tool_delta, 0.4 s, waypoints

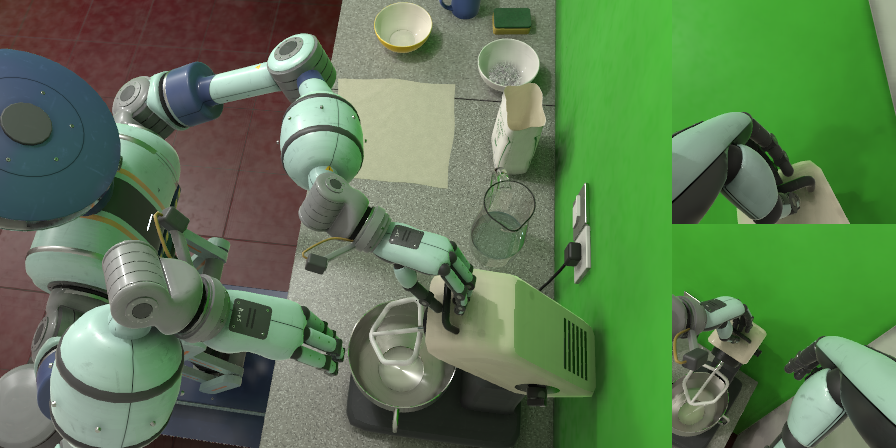R -113 724 198, 0 100 0, 99 0 -15, 96, tips 15 -12 123, 21 106 124, 4 106 125, -13 107 122. L 92 857 279, 41 79 -45, -84 52 14, 15, tips 15 -29 123, 21 -62 124, 4 -56 123, -11 -53 120. Camera 1360, -7 90 43, 100 7 0

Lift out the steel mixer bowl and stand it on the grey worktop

R500500500500500500500 L486516449496499513525t500511501i500488501m501482503r499479502
